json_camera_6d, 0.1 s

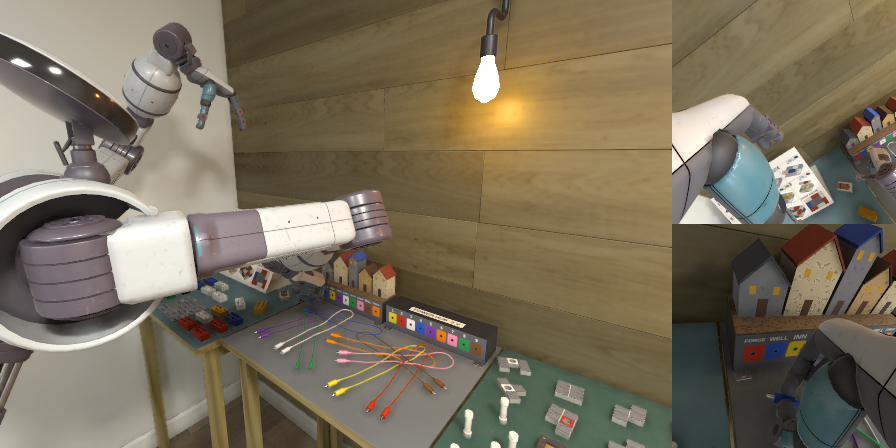R -91 281 1230, -5 88 48, 98 -5 20, 0, tips 25 43 133, 27 69 135, 9 56 78. L -358 -313 1065, 2 98 22, -69 17 -71, 119, tips 21 14 152, 30 -130 154, 6 -130 154. Base. Camera 570, -2 -98 -22
{"right": {"position": [-0.091, 0.281, 1.230], "rotation": [-0.197, -0.480, 0.855, 0.979, -0.053, 0.196], "gripper": 0.000, "thumb": [0.025, 0.043, 0.133], "index": [0.027, 0.069, 0.135], "middle": [0.009, 0.056, 0.078]}, "left": {"position": [-0.358, -0.313, 1.065], "rotation": [0.727, 0.139, -0.673, -0.687, 0.173, -0.706], "gripper": 0.119, "thumb": [0.021, 0.014, 0.152], "index": [0.030, -0.130, 0.154], "middle": [0.006, -0.130, 0.154]}, "base": [0.000, 0.000, 0.000]}

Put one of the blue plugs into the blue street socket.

{"right": {"position": [-0.094, 0.273, 1.225], "rotation": [0.135, -0.481, 0.866, 0.989, 0.017, -0.144], "gripper": 0.000, "thumb": [0.026, 0.054, 0.129], "index": [0.029, 0.060, 0.131], "middle": [0.009, 0.056, 0.079]}, "left": {"position": [-0.359, -0.313, 1.066], "rotation": [0.727, 0.138, -0.673, -0.687, 0.172, -0.706], "gripper": 0.119, "thumb": [0.021, 0.014, 0.152], "index": [0.030, -0.130, 0.154], "middle": [0.006, -0.130, 0.154]}, "base": [0.000, 0.000, 0.000]}
